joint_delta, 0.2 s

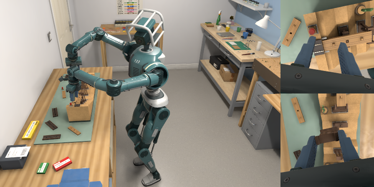R joints 121 21 -119 75 -70 98 141, 526 -193 274, -3 -32 -95, -99 11 -1, 39. L joints 93 16 -84 68 -92 89 12, 576 55 197, 12 -10 -99, -64 -77 0, 42. Torso joints 454. Base. Camera 598 1407 1047, -29 -79 -54, -94 35 0

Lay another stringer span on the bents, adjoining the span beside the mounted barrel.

R492463512504537503611494 L502513495406517534299500 B500500500
